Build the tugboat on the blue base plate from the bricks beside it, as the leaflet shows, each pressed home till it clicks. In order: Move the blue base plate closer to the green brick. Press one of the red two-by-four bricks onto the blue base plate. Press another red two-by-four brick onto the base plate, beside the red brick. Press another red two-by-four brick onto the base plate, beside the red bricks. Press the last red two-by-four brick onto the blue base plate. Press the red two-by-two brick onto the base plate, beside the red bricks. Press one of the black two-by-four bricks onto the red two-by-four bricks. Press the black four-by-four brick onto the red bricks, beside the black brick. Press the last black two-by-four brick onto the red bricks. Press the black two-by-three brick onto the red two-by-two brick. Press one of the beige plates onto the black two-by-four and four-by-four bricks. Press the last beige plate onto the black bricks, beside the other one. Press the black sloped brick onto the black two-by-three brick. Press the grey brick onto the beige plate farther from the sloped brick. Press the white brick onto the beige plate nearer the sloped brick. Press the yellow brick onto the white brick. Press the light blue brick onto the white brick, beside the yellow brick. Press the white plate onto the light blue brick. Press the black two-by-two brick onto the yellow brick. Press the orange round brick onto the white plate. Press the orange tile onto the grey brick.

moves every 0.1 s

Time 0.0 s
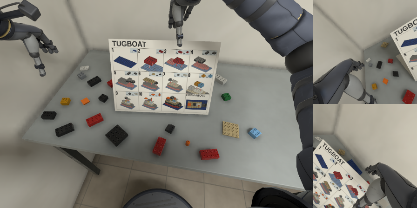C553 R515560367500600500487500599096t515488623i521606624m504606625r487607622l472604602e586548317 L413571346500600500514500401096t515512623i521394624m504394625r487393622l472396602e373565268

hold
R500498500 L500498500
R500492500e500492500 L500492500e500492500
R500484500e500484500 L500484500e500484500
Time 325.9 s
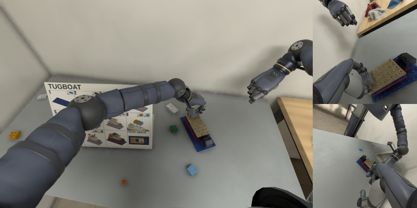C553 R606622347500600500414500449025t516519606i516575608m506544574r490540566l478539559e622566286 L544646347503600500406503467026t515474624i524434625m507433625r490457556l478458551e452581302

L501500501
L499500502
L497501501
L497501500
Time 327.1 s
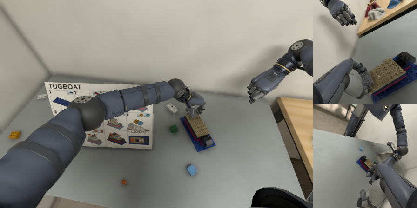C553 R606622347500600500414500449025t516519606i516575608m506544574r490540566l478539559e622566286 L544647347503600500406503467026t516474624i523434625m507434625r490457556l478458551e453581302

L500512500
L500511500
R501501501 Lt502471490i499514496
hold
hold
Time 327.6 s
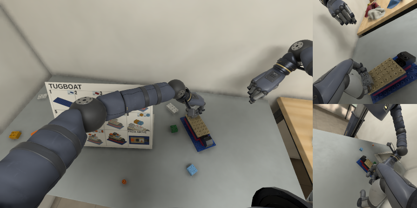C553 R606622347500600501414500449025t516519606i516575608m506544574r490540566l478539559e622566287 L544648347503600500406503467026t516475624i524434625m507434624r490457556l478458551e453582302

hold
Rt500498504i500503505m500500505
Rt501491513i501513514m499501521
Rt500480517i504524516m498522542
Rt500473512i506525510m500555545
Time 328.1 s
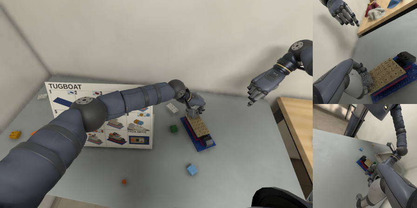C553 R606622347500600501414500449053t517505622i518595624m505552607r490540566l478539559e622566286 L544648347503600500406503467026t515475624i524434625m507434624r490457556l478458551e453582302

Rt500479504i505514503m501554529
Rt499489500i504503500m502541509
Rt498495499i503502499m501519500
Ri502503499
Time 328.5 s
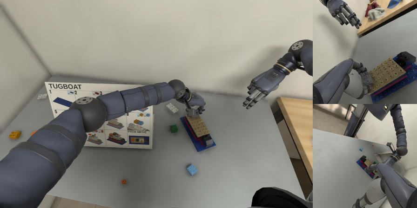C553 R606622347500600501414500449096t515488623i523604625m506605625r490540566l478539559e622566286 L544648347503600500406503467026t515475624i524434625m507434624r490457556l478458551e453582302

hold
Rt500504501i500493501m500495500 L499510500t502477493i498510497m499509497
Rt500512502i500484502m500488500 L499505500t500492498i499503499m500503499
Rt500512501i500485501m500488500 L499500500t500501500i500499500m500499500
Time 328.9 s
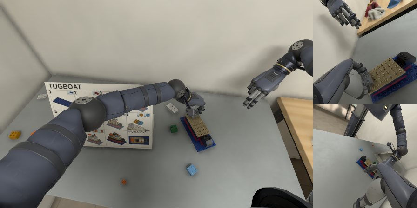C553 R606622347500600500414500449086t515495625i524594626m506598625r490540566l478539559e622566286 L544648347503600500406503467027t515475624i523433625m506433624r490457556l478458551e453582302

R500501502t500513500i500488500m500488500 L500499501t500502500i501498500m500498500
Rt500510500i500490500m500488500 Lt500503500i500497500m500497500
Rt500512500i500490500m500488500 Lt500504500i500496500m500496500
Rt500506500i500496500m500489500 L499498499t500507500i500494500m500493500r500502504l500501504
